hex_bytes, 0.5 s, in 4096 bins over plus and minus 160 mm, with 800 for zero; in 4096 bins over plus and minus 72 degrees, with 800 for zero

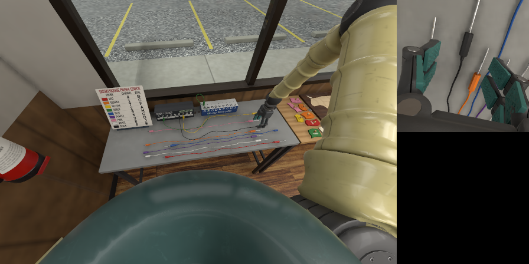R 451 767 619, 0 100 0, 14 0 -99, 72. Base. Head -6 55. Camera 827, 0 82 57, 100 0 0

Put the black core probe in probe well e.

84F7C79E37FD7FE809C21800800800800800
